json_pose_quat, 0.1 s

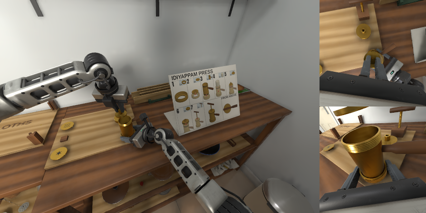R 483 216 28, 31 86 -41, 94 -34 0, 69. L 490 234 168, 30 3 -95, 9 -100 0, 13. Base. Camera 126 12 480, 79 11 -61, 14 -99 0
{"right": {"position": [0.483, 0.216, 0.028], "rotation": [0.312, -0.687, -0.481, -0.446], "gripper": 0.069}, "left": {"position": [0.490, 0.234, 0.168], "rotation": [0.008, -0.988, -0.043, -0.150], "gripper": 0.013}, "base": [0.000, 0.000, 0.000]}

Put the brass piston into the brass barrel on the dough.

{"right": {"position": [0.483, 0.215, 0.028], "gripper": 0.059}, "left": {"position": [0.485, 0.221, 0.158], "rotation": [0.005, -0.988, -0.029, -0.150], "gripper": 0.000}}
